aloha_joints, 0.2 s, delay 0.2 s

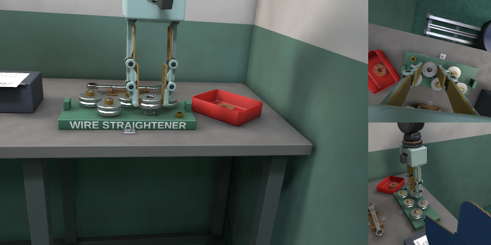R joints -27 55 81 0 44 -67, 846 421 74, 0 0 -100, -100 -9 0, 53. Torso joints 153. Camera 789 -317 307, 17 91 -37, 99 -16 7
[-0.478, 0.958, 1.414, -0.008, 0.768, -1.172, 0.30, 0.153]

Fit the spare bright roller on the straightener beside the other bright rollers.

[-0.478, 0.967, 1.419, -0.007, 0.750, -1.173, 0.25, 0.153]
